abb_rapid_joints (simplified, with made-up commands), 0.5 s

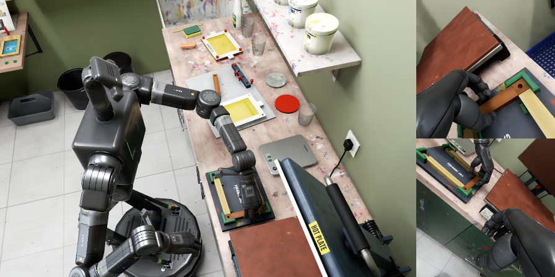R joints -10 52 38 135 77 -95 -1, 299 -362 142, 0 0 -100, 91 42 0, 39, tips 15 20 124, 21 74 125, 4 74 125, -12 74 122, -27 76 109. L joints 78 2 -87 64 86 -50 -12, 510 -154 51, 0 -2 -100, -32 95 -1, 30, tips 15 -24 125, 24 -69 125, 6 -69 125, -10 -41 65, -22 -39 58. Torso joints 360. Base. Camera 492 -830 1383, -10 61 -79, 99 10 -5
T_ROB_R: MoveAbsJ [-10.3,52.1,38.3,135.3,76.6,-94.7,-1.3], v10, fine, tool0;
T_ROB_R: g_MoveTo 38.8;
T_ROB_R: Set_thumb [15.2,19.8,124.1];
T_ROB_R: Set_index [21.0,73.6,125.1];
T_ROB_R: Set_middle [4.1,73.7,125.1];
T_ROB_R: Set_ring [-12.4,74.2,121.7];
T_ROB_R: Set_little [-27.5,76.4,109.2];
T_ROB_L: MoveAbsJ [78.1,1.8,-86.7,64.0,85.5,-49.9,-11.7], v10, fine, tool0;
T_ROB_L: g_MoveTo 29.8;
T_ROB_L: Set_thumb [14.8,-24.2,124.6];
T_ROB_L: Set_index [23.8,-69.3,125.2];
T_ROB_L: Set_middle [6.2,-68.9,125.0];
T_ROB_L: Set_ring [-9.7,-40.7,65.1];
T_ROB_L: Set_little [-21.7,-39.5,58.2];
Set_torso [360.5];
Set_base [0.0,0.0,0.0];

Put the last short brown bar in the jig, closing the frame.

T_ROB_R: MoveAbsJ [-10.5,51.8,38.2,135.4,76.2,-94.5,-1.4], v10, fine, tool0;
T_ROB_R: g_MoveTo 39.0;
T_ROB_R: Set_thumb [15.4,19.7,124.2];
T_ROB_R: Set_index [20.9,74.3,125.4];
T_ROB_R: Set_ring [-12.4,74.0,121.7];
T_ROB_R: Set_little [-27.4,76.2,109.2];
T_ROB_L: MoveAbsJ [83.2,16.6,-88.1,85.3,79.4,-51.6,6.9], v200, fine, tool0;
T_ROB_L: g_MoveTo 30.0;
T_ROB_L: Set_thumb [15.0,-24.7,124.6];
T_ROB_L: Set_index [23.7,-69.1,125.2];
T_ROB_L: Set_middle [6.2,-68.8,125.0];
T_ROB_L: Set_ring [-9.7,-39.8,65.7];
T_ROB_L: Set_little [-21.6,-39.5,59.4];
Set_torso [362.4];
